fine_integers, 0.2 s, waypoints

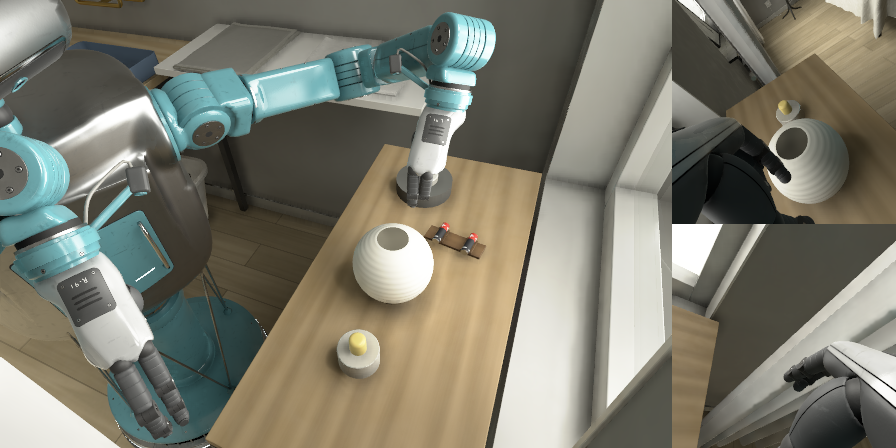R 506 49 235, 0 0 -100, 100 0 0, 96, tips 15 -12 123, 21 106 124, 4 106 125. L 394 483 166, -21 5 -98, -65 74 18, 23, tips 15 -19 124, 16 -72 125, 7 -43 74. Base. Camera 798 122 640, -62 32 -71, 53 84 -9
50632,4871,23509,-22221,-22195,0,9600,1502,-1200,12308,2122,10562,12425,404,10632,12533,39405,48288,16612,10647,-27531,-1834,2344,1526,-1949,12437,1563,-7249,12510,674,-4338,7396,0,0,0

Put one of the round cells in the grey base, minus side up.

50625,4868,23505,-22217,-22193,3,9600,1500,-1198,12309,2123,10560,12426,403,10630,12534,40114,49225,16028,8204,-27994,-2193,2719,1501,-1696,12476,1538,-7669,12541,689,-4345,7457,8,-6,2
